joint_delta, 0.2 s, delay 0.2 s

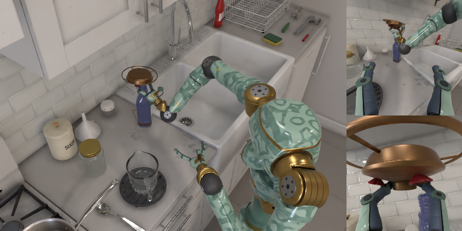R joints 79 73 -119 95 -43 -99 -129, 402 -472 267, 57 -63 52, -68 -72 -13, 28, tips 0 -19 96, 0 19 96. L joints 22 20 -57 127 -134 33 -102, 261 -143 225, 21 -98 -7, -98 -21 0, 83, tips 0 50 96, 0 -49 97. Torso joints 524. Camera 439 616 1128, -11 -71 -70, -99 15 1

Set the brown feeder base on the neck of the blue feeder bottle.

R482534497460467549485485t500529484i500461473 L500501500500501499499500
